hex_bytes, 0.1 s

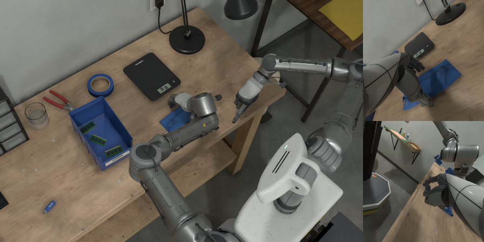R 333 1534 971, -15 98 -14, -70 -21 -68, 0, tips 27 86 102, 31 118 131, 5 43 71, -10 41 64. L 95 1559 978, -1 100 0, 65 1 -76, 89, tips 10 1 134, 25 -103 136, 7 -105 135, -11 -105 131. Base. Camera 1586, 5 86 51, 100 -5 0

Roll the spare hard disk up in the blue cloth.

800800800800800800FFF8008008008008008008008008008008008008007FC82980080080036680377980D7FF85580980082D800800800800800800800
